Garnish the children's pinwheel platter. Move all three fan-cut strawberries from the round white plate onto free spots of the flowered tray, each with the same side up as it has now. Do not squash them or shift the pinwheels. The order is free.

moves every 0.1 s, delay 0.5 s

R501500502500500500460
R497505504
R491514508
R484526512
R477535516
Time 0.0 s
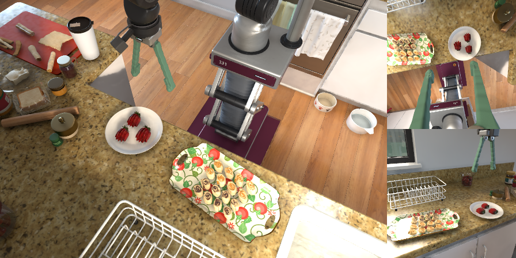C556 R474641376500600500412500547096e531555445

R474542518
R474545518
R476546517
R477547516499500501500
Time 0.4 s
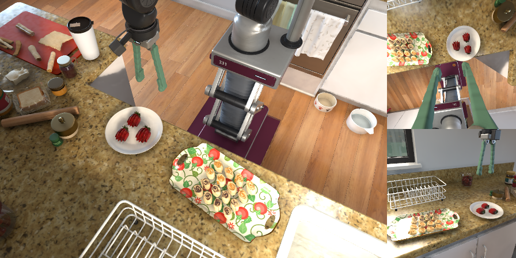C556 R472646378501600501412500547056e530556445

R480550515
R484551512
R489546508
R494537505
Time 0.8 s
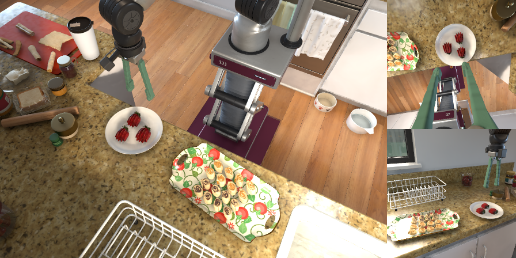C556 R460665385501600501412501547056e522560443

R499523503
R501509502
hold
hold
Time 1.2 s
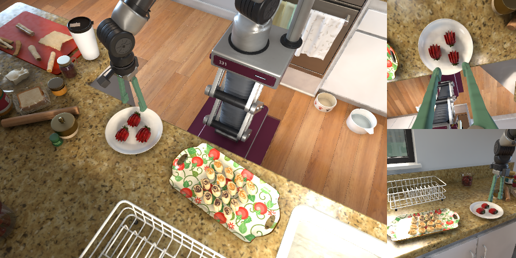C556 R452687390501600500412501547056e511568439

hold
hold
hold
R501498502
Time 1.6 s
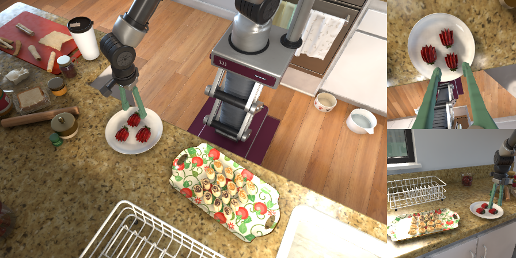C556 R451695391500600500412500547056e506572436

R502498502
hold
R501499502
hold
R500500502500500500487
R499506502
R498513501500499501500
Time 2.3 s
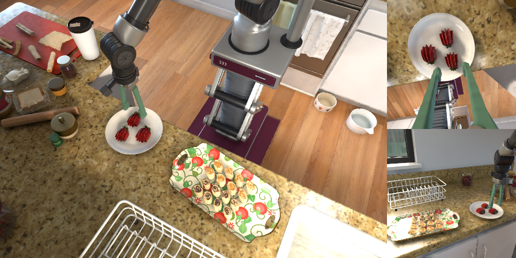C556 R451695391500600500412500547056e507572436

R499518501500498501500
R500518501
R501514502
R500509502
